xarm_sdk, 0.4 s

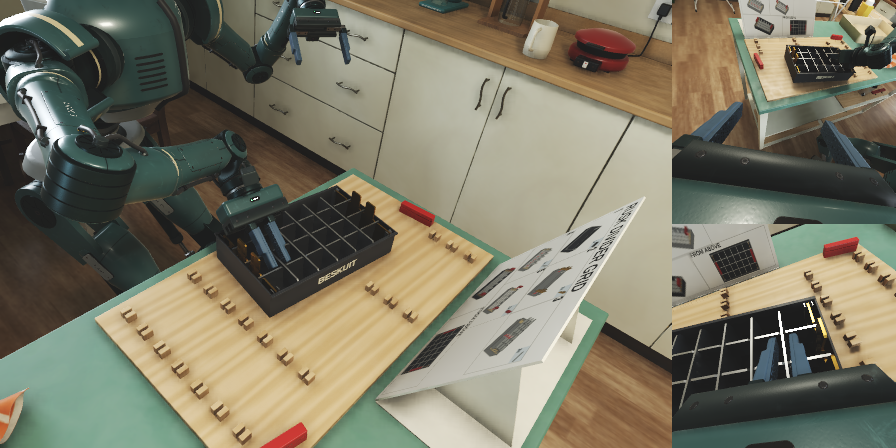R 453 -259 65, 66 -47 -59, -58 -81 0, 16. L 377 256 228, 46 -69 -56, -83 -55 0, 110. Base. Camera 625 -815 633, -11 77 -63, 96 24 12
right.set_servo_cartesian([453.0, -259.0, 64.9, 180.0, -54.0, -35.6])
right.set_gripper_position(126)
left.set_servo_cartesian([376.9, 255.6, 228.1, 180.0, -55.7, -56.4])
left.set_gripper_position(850)
base.move(0.0, 0.0, 0.0)

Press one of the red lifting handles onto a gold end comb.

right.set_servo_cartesian([455.9, -255.4, 100.5, 180.0, -54.0, -35.6])
right.set_gripper_position(265)
left.set_servo_cartesian([376.8, 255.8, 228.3, 180.0, -55.7, -56.4])
